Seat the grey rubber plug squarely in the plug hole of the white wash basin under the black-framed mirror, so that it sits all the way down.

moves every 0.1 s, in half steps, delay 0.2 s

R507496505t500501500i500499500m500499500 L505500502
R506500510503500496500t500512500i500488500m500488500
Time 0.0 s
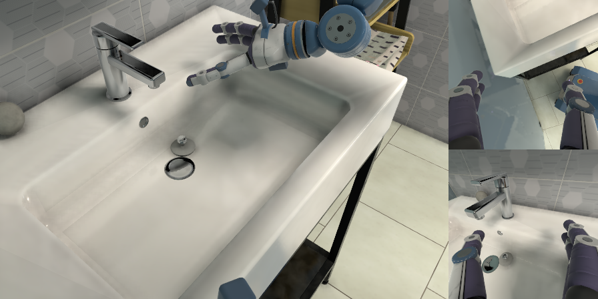C546 R493605407410534529530498595126t500425646i512574647m488574647e585519423 L496600273462586534587521544126t500575645i512426647m488426647e582493256

R505500509503500494500
R504502503505498488500t500511499i500489499m500489499
R503506498509494479500t500507499i500490499m500490499
R501510497512492473500t500506500i500489500m500489500
R500512496513492470500t500506500i500488500m500488500
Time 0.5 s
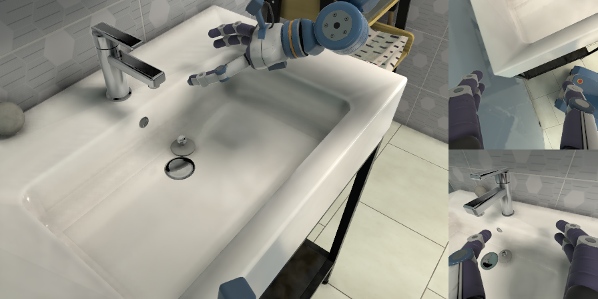C546 R492606406413540529528493596105t500438646i512560647m488560647e584518421 L496600273463586534587521544126t500575645i512426647m488426647e582493256

R499512494513490470500t500506500i500488500m500488500
R501514493513490470500t500507500i500488500m500488500
R501516493513490470500t500508500i500488500m500488500
R502516492513488470500t500509500i500488500m500488500
R501516490513486470500t500509500i500488500m500488500
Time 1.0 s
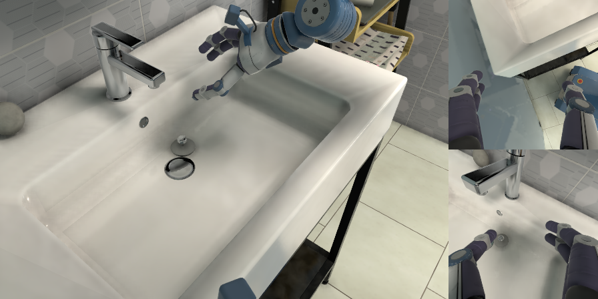C546 R491611403424560527514474596078t500447646i512543647m488543647e580510411 L496600273463586534587521544126t500575645i512426647m488426647e582493256

R500516491513486470500t500509500i500495500m500495500
R500516491514486472500t500509500i500495500m500495500
R500518488514486472500t500511500i500496500m500496500
R500518488512486473500t500508500i500499500m500499500
R502520487510486474500t500503499i500496499m500496499
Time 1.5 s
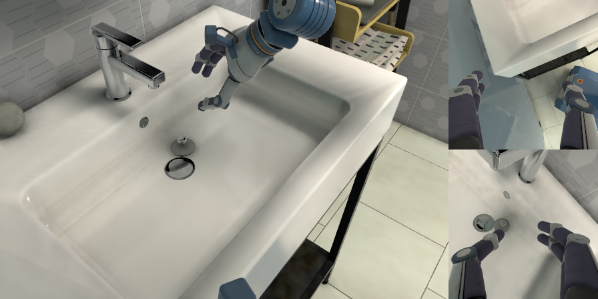C546 R490617400440575527493461592053t500461646i512531647m488531647e575505399 L496600273463586534587521544126t500575645i512426647m488426647e582493256

R502520487510488476500t500505500i500499500m500499500
R502518487511488478500t500503500i500497500m500497500
R504518486510486481500t500506499i500496499m500496499
R505520488506486483500t500501500i500499500m500499500
R504518491505488484500t500501500i500501500m500501500
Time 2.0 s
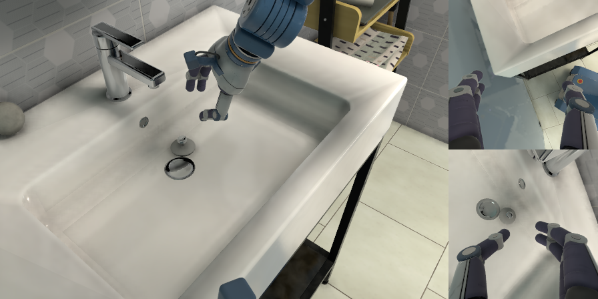C546 R488622396455584529472456585041t500469645i512527646m488527646e568506386 L496600273463586534587521544126t500575645i512426647m488426647e582493256

R506520490503488485500
R505520488503486485500
R503520489500486484500
R501518490499486487500
R501518490498484488500
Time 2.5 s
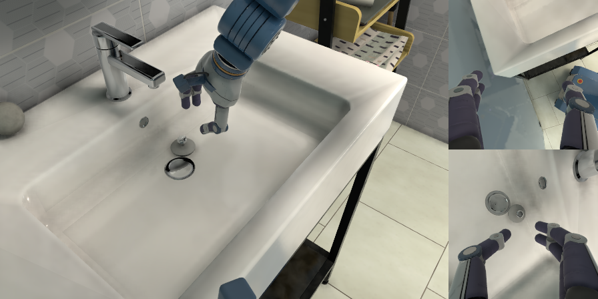C546 R487627392465590526454459579039t500471645i512527646m488527646e563509380 L496600273463586534587521544126t500575645i512426647m488426647e582493256

R499516494499484489500
R498518497497484490500
R496514497497486495500
R498508501498490497500
R502502503
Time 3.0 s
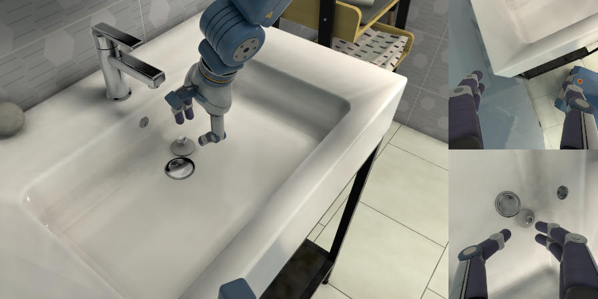C546 R485632389472594519439467572039t500471645i512527646m488527646e559514379 L496600273463586534587521544126t500575645i512426647m488426647e582493256

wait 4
R508498502
hold
R508496502
hold
hold
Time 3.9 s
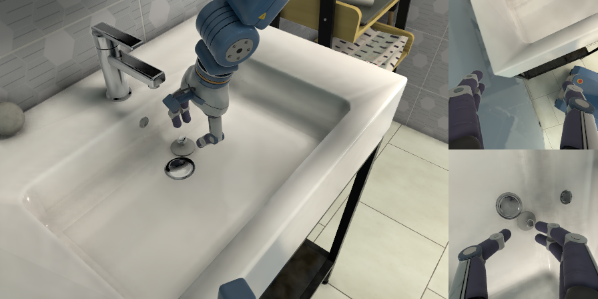C546 R484633389472594518436468570039t500471645i512527646m488527646e558516380 L496600273463586534587521544126t500575645i512426647m488426647e582493256

R506500503t500501500i500499500m500499500
R500510512501500502500t500504500i500496500m500496500
R493522520t500504500
R489534522501500502500t500504500i500496500m500496500
R490538519t500504500i500496500m500496500
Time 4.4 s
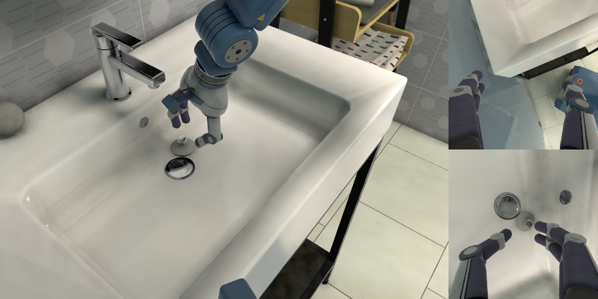C546 R483635390472594518436468570035t500473645i512526646m488526646e558517380 L496600273463586534587521544126t500575645i512426647m488426647e582493256

R494532515t500504500i500496500m500496500
R498522508t500501500i500500501m500500501
R503512505t500504499i500498499m500498499
R506504503t500502500i500498500m500498500
R506502503t500502500
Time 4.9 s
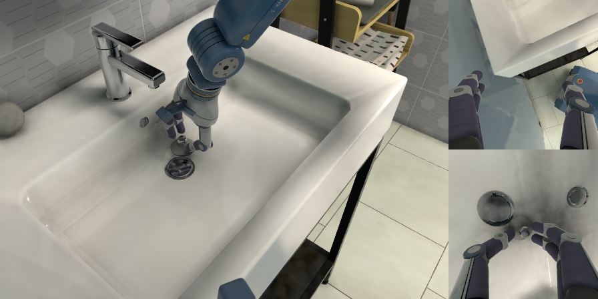C546 R479644394471594517436468570026t500478645i512522647m488522647e553525382 L496600273463586534587521544126t500575645i512426647m488426647e582493256

Rt500504499i500496499m500496499
Rt500507498i500494498m500494498
Rt500507498
Ri500495499m500496499
Rt500501500i500498500m500499500
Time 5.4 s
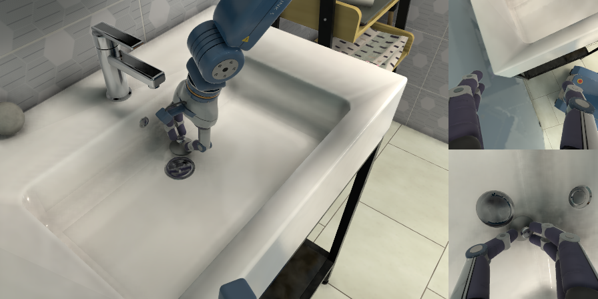C546 R479644394471594517436468570015t500484643i512517645m488516645e553526382 L496600273463586534587521544126t500575645i512426647m488426647e582493256

R508496502t500499501i500499501m500500501
Rt500500501
R506498503t500501500i500498500m500499500
Rt500502500i500497500m500498500
hold
Rt500503499i500497499m500498500
Ri500497499
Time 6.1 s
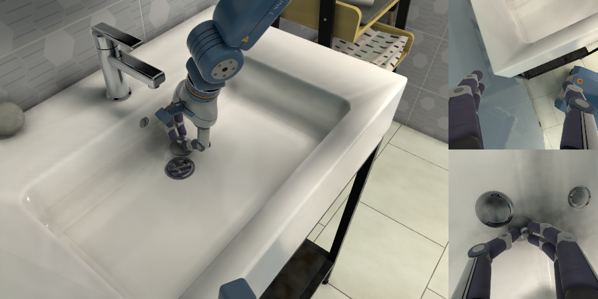C546 R479644394471594517436467570011t500486644i512515646m488514645e553526382 L496600273463586534587521544126t500575645i512426647m488426647e582493256

R508492502t500502499
R507484501t500503499m500498499
R507480492503504501500
R505478476503510501500
R504484454500516500500m500498500
R504494441500520500500
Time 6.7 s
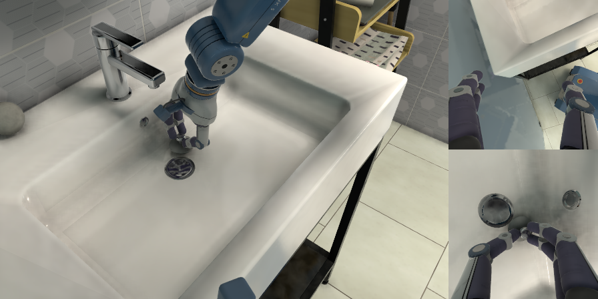C546 R479641393471594519438467571011t500486644i512514646m488513645e554524381 L496600273463586534587521544126t500575645i512426647m488426647e582493256

R503500448501518502500
R504504466501512502500i500497499
R506504485500506500500
R506506499
R505506504
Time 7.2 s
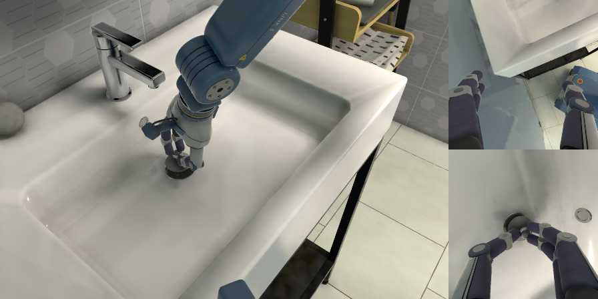C546 R478641380474594523449467579011t500486644i512514646m488513646e552524368 L496600273463586534587521544126t500575645i512426647m488426647e582493256

R504504503
R505500502
hold
hold
R508500502
R511502503
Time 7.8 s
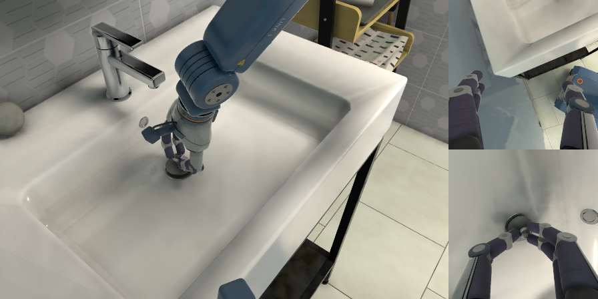C546 R478642380474594522449467579011t500486644i512514646m488513646e551525368 L496600273463586534587521544126t500575645i512426647m488426647e582493256

R511504503
R506506503
R505506502
R505506502m500497499
Rt500504499i500496499
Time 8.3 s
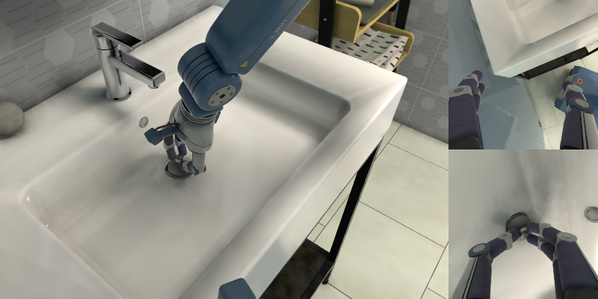C546 R479644380474594522449467579010t500486644i512514646m488513646e551526368 L496600273463586534587521544126t500575645i512426647m488426647e582493256

Ri500495499m500496498
Rt500505499m500495498
hold
Rt500504499i500496499m500497499
R506500503t500501500i500499500m500499500
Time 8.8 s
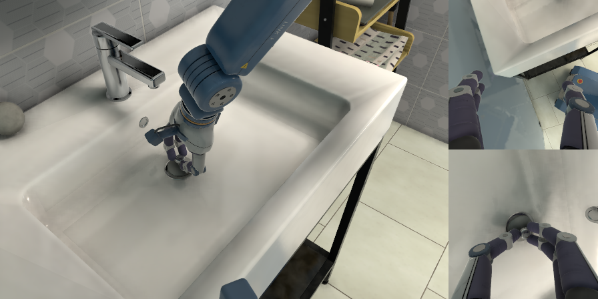C546 R479644380474594522449467579009t500487644i512514646m488513645e551526368 L496600273462586534587521544126t500575645i512426647m488426647e582493256

R506498503t500499500i500501500m500501500
R505492502t500497500i500503500m500503500
R505486502t500495500i500505500m500505500
R509482500t500492500i500508500m500508500
R514482497t500492501m500507501
R523486492t500495501i500504500
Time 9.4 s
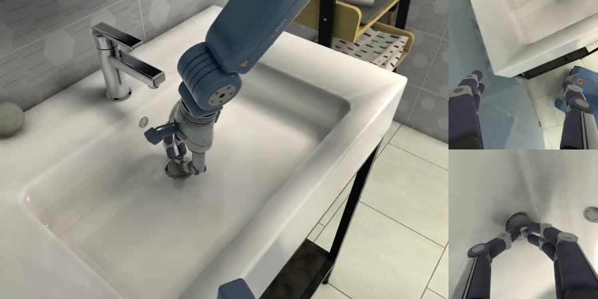C546 R479643380474594522448467579015t500483644i512517646m488515645e552525368 L496600273463586534587521544126t500575645i512426647m488426647e582493256

R527492487
R523500492
R516504496m500501500
R509508500
R505514502
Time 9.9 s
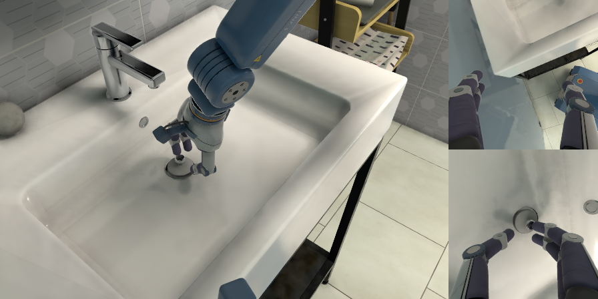C546 R483640378474594523449467579029t500476645i512523646m488522646e554521366 L496600273463586534587521544126t500575645i512426647m488426647e582493256

R506520503
R508526502i500500501
R509532504
R508536507i500498502
R509538509i500496502
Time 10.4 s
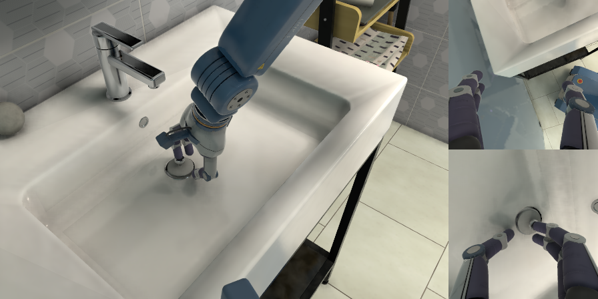C546 R484643377473594523449466579030t500476645i512525645m488523646e553523365 L497599273462586534587521544126t500575645i512426647m488426647e582492256

R510538510i500495503
Ri500494504
R511538512i500493504
Ri500492504
Ri500491504
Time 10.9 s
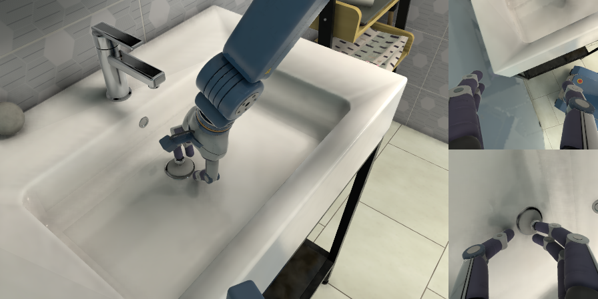C546 R484643377471593524449464578031t500476645i512527644m488523646e552523365 L497599273462586534587521544126t500575645i512426647m488426647e582493256

Ri500490504
Ri500489504
R510538513
R507530512i500488503
R504522511i500487502
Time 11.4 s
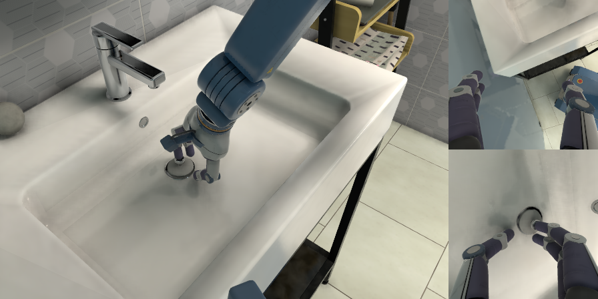C546 R484643377470592524448463577031t500476645i512527647m488523646e552523365 L497599273462586534587521544126t500575645i512426647m488426647e582493256

R503512510496506493500i500487501
R504504507
R506494503
R511480499i500492498
R518462492
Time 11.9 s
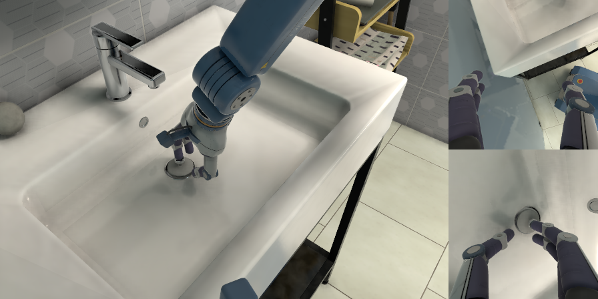C546 R484641377473593524450465579028t500476645i512521650m488523646e553522365 L496600273462586534587521544126t500575645i512426647m488426647e582493256

R524450486i500505498
R529446482i500508499
R529446479i500508499
R524458482
R520470487
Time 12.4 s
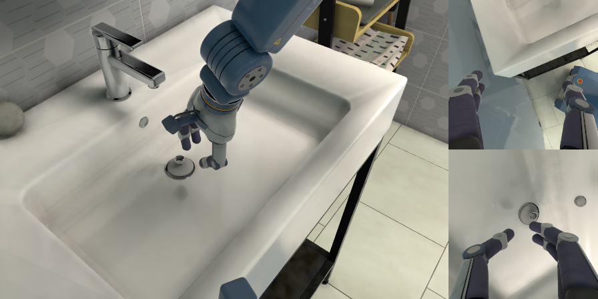C546 R488630373474594523449466579027t500476645i512519647m488523646e559513362 L496600273463586534587521544126t500575645i512426647m488426647e582493256

R515482494
R507494501i500501500
hold
hold
hold
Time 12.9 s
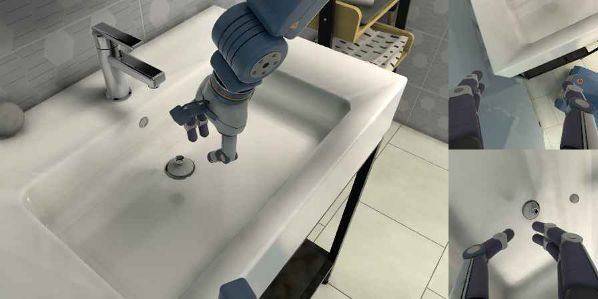C546 R491624371474594523449467579029t500476645i512523647m488523646e564506359 L496600273463586534587521544126t500575645i512426647m488426647e582493256

hold
hold
hold
hold
hold
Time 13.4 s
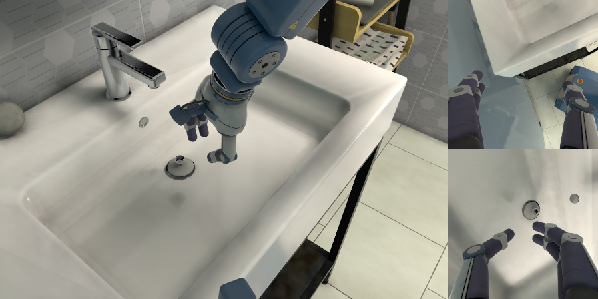C546 R491625371474594523449467579029t500476645i512523647m488523646e564507359 L496600273463586534587521544126t500575645i512426647m488426647e582493256

hold
hold
hold
hold
hold
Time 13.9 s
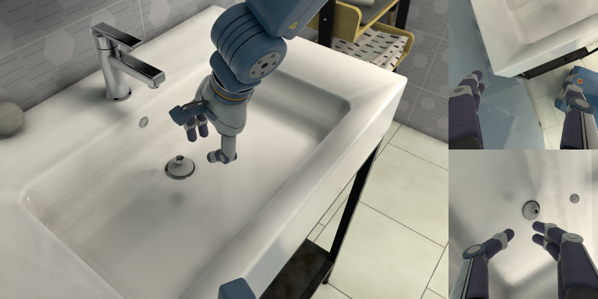C546 R491625371474594523449467579029t500476645i512523647m488523646e564507359 L496600273463586534587521544126t500575645i512426647m488426647e582493256

done
